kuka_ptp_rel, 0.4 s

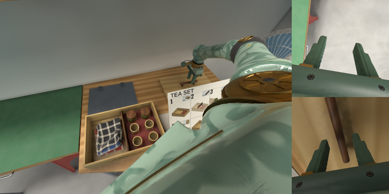R joints 63 75 -97 50 127 -67 -73, 333 -687 68, -1 -1 -100, 88 -48 0, 42. L joints 82 64 -79 127 123 -114 -12, 369 269 262, 1 1 -100, -93 37 0, 49. Torso joints 406. Base. Head -42 52. Camera 100 -50 636, 46 -41 -79, -67 -74 0

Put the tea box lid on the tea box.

R: PTP_REL {A1 -4.40, A2 -4.67, A3 0.85, A4 -6.28, A5 2.60, A6 2.61, A7 -3.83}
R: GRIP(37.6)
